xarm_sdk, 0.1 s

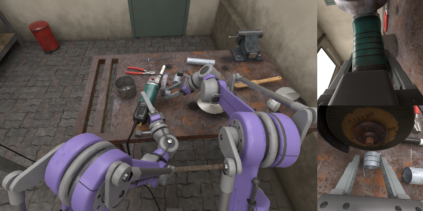R 580 -91 24, 26 64 -72, 94 -34 4, 46. L 492 29 95, 94 34 1, 0 4 -100, 60. Camera 34 -5 665, 59 -4 -80, -7 -100 0
right.set_servo_cartesian([579.6, -90.8, 23.9, 177.0, -43.7, 72.1])
right.set_gripper_position(488)
left.set_servo_cartesian([491.5, 28.7, 95.3, -89.3, 2.0, -69.8])
left.set_gripper_position(636)

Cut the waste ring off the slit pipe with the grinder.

right.set_servo_cartesian([578.9, -90.8, 24.4, 177.0, -43.8, 72.2])
left.set_servo_cartesian([490.7, 28.7, 98.3, -88.8, 1.2, -69.8])
left.set_gripper_position(534)
